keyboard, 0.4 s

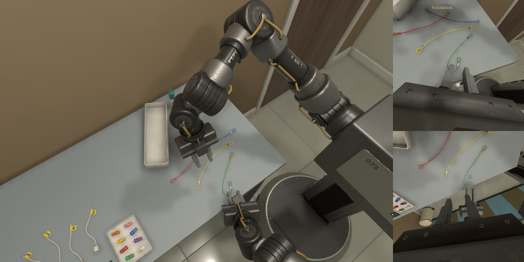R 13 726 296, 23 94 -24, 90 -11 43, 31. L 118 876 227, -9 64 76, 99 0 12, 22. Camera 920, -1 88 48, 100 1 0

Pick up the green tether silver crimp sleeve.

L> a2 f17 w21 q1
